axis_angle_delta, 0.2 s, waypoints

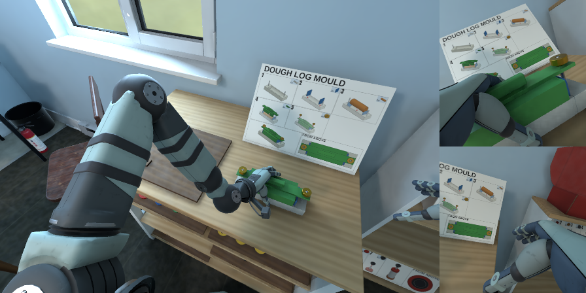R 471 -250 1021, 37 47 -80, 90 -40 18, 81, tips 13 -10 103, 18 89 104, 3 89 106, -11 90 102. L 490 16 859, 31 -50 -81, -94 -1 -35, 81, tips 13 10 103, 18 -90 104, 3 -90 105, -11 -90 102. Base. Head 24 47. Camera 126 32 1401, 62 28 -73, 41 -91 0

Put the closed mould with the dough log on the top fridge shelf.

right gripper: 8.0; thumb: 0.0 0.0 0.0; index: 0.0 0.0 0.0; middle: 0.0 0.0 0.0; ring: 0.0 0.0 0.0
left position: 0.0 0.0 0.0; rotation: -1.00 0.04 -0.03 0.1; gripper: 7.3; thumb: 0.0 -1.0 0.2; index: -0.1 0.9 0.2; middle: 0.0 0.5 0.0; ring: 0.0 0.5 0.0
base: 0.0 0.0 0.0
